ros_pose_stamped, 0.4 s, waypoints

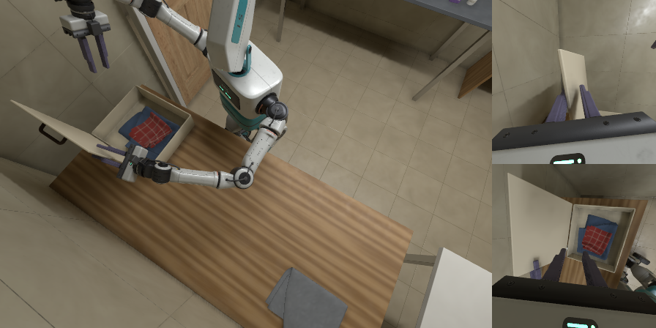R 519 -250 479, 39 15 -91, -85 -33 -42, 41. L 705 -19 370, 54 -84 0, -83 -54 15, 29. Base. Camera 462 571 1119, -19 -27 -94, -79 62 -1
right_pose: {position: {x: 0.5194, y: -0.2501, z: 0.4785}, orientation: {x: -0.805, y: 0.553, z: -0.121, w: 0.176}}
right_gripper: {position: 0.0415}
left_pose: {position: {x: 0.7050, y: -0.0194, z: 0.3704}, orientation: {x: 0.645, y: -0.291, z: 0.594, w: 0.383}}
left_gripper: {position: 0.0293}
base: {forward: 0.0000, left: 0.0000, turn_left: 0.000}

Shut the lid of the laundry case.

right_pose: {position: {x: 0.5190, y: -0.2501, z: 0.4788}, orientation: {x: -0.805, y: 0.553, z: -0.122, w: 0.176}}
left_pose: {position: {x: 0.6653, y: -0.0355, z: 0.3733}, orientation: {x: 0.621, y: -0.341, z: 0.622, w: 0.333}}
left_gripper: {position: 0.0291}
base: {forward: -0.0001, left: 0.0000, turn_left: 0.000}
